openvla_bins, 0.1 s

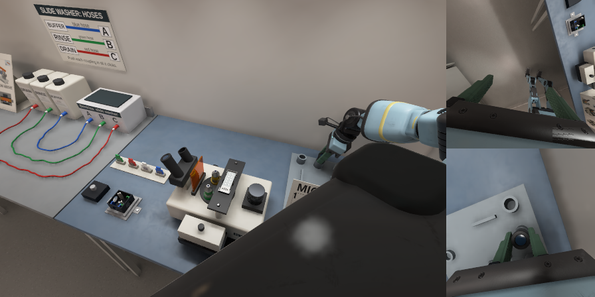R 393 35 821, -23 62 75, 46 -61 64, 32. L -445 169 182, 0 72 70, 85 -37 38, 110. Base. Head -32 44. Camera 653, 0 -72 -69

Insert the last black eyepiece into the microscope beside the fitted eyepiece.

127 121 121 128 128 128 0 128 128 128 128 128 128 255 128 128 128 128 128
